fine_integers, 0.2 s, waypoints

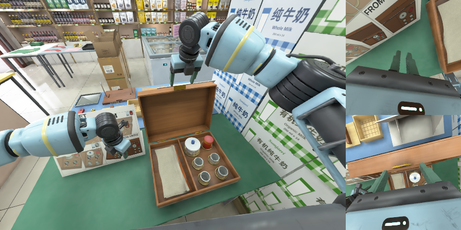R 640 -97 395, 34 7 -94, 17 -99 -1, 85. L 461 198 125, 1 1 -100, -51 -86 -1, 16. Base. Head -6 42. Camera 163 -9 633, 74 -7 -67, -10 -100 0
63977,-9675,39484,-30437,-2555,-5432,8492,46147,19750,12482,-30200,8296,-58,1630,0,0,0,-987,7395

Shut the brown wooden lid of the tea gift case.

64784,-9196,37842,-30435,-2549,-5440,7892,46179,19771,12457,-30203,8295,-53,1629,3,5,1,-991,7398
